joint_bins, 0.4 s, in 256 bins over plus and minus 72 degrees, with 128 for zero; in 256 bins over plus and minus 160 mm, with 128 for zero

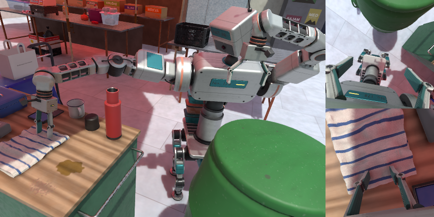R joints -27 109 12 32 -75 87 -49, 464 -934 864, 19 -10 -98, -47 -88 0, 60. L joints 154 7 -86 85 -89 126 -140, 419 -19 1158, 0 0 -100, 0 -100 0, 144. Torso joints 158. Camera 1295 -451 1510, -86 7 -50, 3 100 9

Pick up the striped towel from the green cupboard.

128 128 128 128 128 128 128 106 128 128 128 128 128 128 128 255 128
